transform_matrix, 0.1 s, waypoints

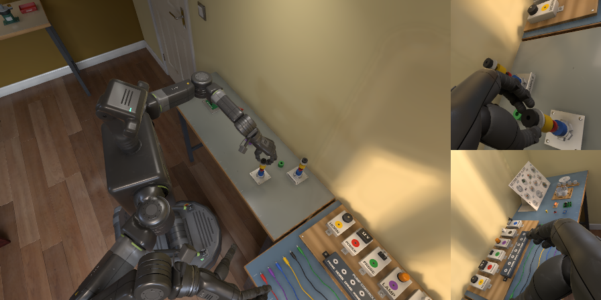R 206 -463 1320, 79 29 -54, 32 -95 -4, 96, tips 15 -12 123, 21 106 124, 4 106 125, -13 107 122, -28 104 102. L 487 -36 1003, -1 0 -100, -79 61 1, 26, tips 16 -27 125, 24 -67 125, 6 -68 125, -10 -43 56, -22 -42 51. Base. Camera 126 -534 1962, 19 53 -83, 94 -34 -1
right matrix: 0.520 0.318 0.793 0.206 0.138 -0.947 0.289 -0.463 0.843 -0.040 -0.536 1.320; gripper: 0.096; thumb: 0.015 -0.012 0.123; index: 0.021 0.106 0.124; middle: 0.004 0.106 0.125; ring: -0.013 0.107 0.122; little: -0.028 0.104 0.102
left matrix: -0.611 -0.792 -0.005 0.487 -0.792 0.611 0.004 -0.036 0.000 0.007 -1.000 1.003; gripper: 0.026; thumb: 0.016 -0.027 0.125; index: 0.024 -0.067 0.125; middle: 0.006 -0.068 0.125; ring: -0.010 -0.043 0.056; little: -0.022 -0.042 0.051
base: 0.000 0.000 0.000

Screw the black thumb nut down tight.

right matrix: 0.522 0.316 0.792 0.206 0.140 -0.948 0.286 -0.463 0.842 -0.038 -0.539 1.320
left matrix: 0.238 -0.971 -0.004 0.487 -0.971 -0.238 -0.002 -0.036 0.001 0.005 -1.000 1.003; gripper: 0.027; thumb: 0.016 -0.025 0.125; index: 0.024 -0.068 0.125; middle: 0.006 -0.067 0.125; ring: -0.010 -0.041 0.062; little: -0.022 -0.040 0.056
